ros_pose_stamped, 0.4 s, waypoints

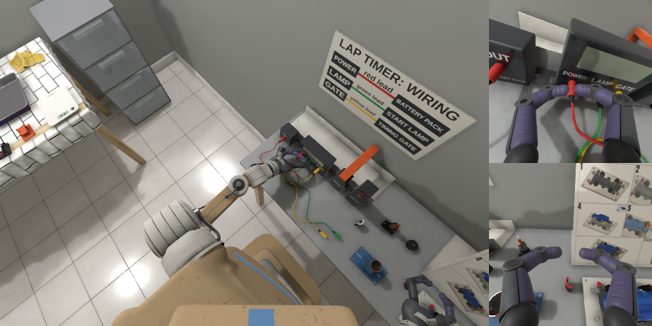R 437 -238 140, 95 -1 -31, -1 -100 0, 24, tips 0 -21 130, 0 20 130. L 494 320 37, 91 -10 -40, 5 -94 34, 6, tips 0 13 129, 0 -9 130. Base. Camera 129 124 917, 18 34 -92, 76 -64 -9
right_pose: {position: {x: 0.4374, y: -0.2383, z: 0.1401}, orientation: {x: 0.809, y: -0.002, z: 0.588, w: 0.001}}
right_gripper: {position: 0.0241}
right_thumb: {thumb_x: 0.0000, thumb_y: -0.0206, thumb_z: 0.1303}
right_index: {index_x: 0.0000, index_y: 0.0201, index_z: 0.1305}
left_pose: {position: {x: 0.4937, y: 0.3202, z: 0.0374}, orientation: {x: 0.829, y: 0.113, z: 0.531, w: 0.134}}
left_gripper: {position: 0.0058}
left_thumb: {thumb_x: 0.0000, thumb_y: 0.0133, thumb_z: 0.1295}
left_index: {index_x: 0.0000, index_y: -0.0090, index_z: 0.1302}
base: {forward: 0.0000, left: 0.0000, turn_left: 0.000}

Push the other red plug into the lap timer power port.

right_pose: {position: {x: 0.4371, y: -0.2384, z: 0.1402}, orientation: {x: 0.809, y: -0.002, z: 0.588, w: 0.002}}
right_gripper: {position: 0.0239}
right_thumb: {thumb_x: 0.0000, thumb_y: -0.0207, thumb_z: 0.1303}
right_index: {index_x: 0.0000, index_y: 0.0203, index_z: 0.1304}
left_pose: {position: {x: 0.4929, y: 0.3209, z: 0.0379}, orientation: {x: 0.829, y: 0.114, z: 0.531, w: 0.134}}
left_gripper: {position: 0.0121}
left_thumb: {thumb_x: 0.0000, thumb_y: 0.0178, thumb_z: 0.1296}
left_index: {index_x: 0.0000, index_y: -0.0131, index_z: 0.1305}
base: {forward: -0.0001, left: 0.0000, turn_left: 0.000}
